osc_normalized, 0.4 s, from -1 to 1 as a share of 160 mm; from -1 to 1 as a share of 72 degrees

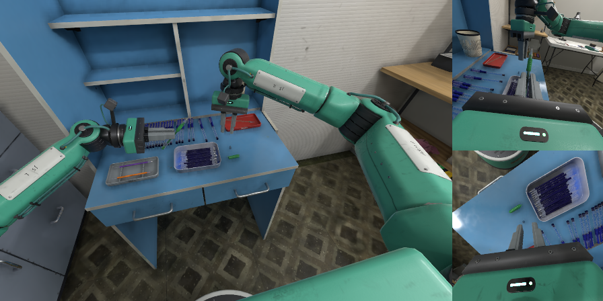R 626 -146 105, -9 11 -99, 34 94 8, 20. L 602 38 139, 2 -99 -16, -100 -2 0, 8. Base. Camera 135 -19 497, 69 -17 -70, -24 -97 0

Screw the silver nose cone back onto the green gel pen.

[0.040, -0.075, -0.160, -0.064, -0.068, 0.221, 0.64, -0.002, 0.001, 0.006, -0.025, 0.001, 0.000, 1.00, 0.000, 0.000, 0.000]
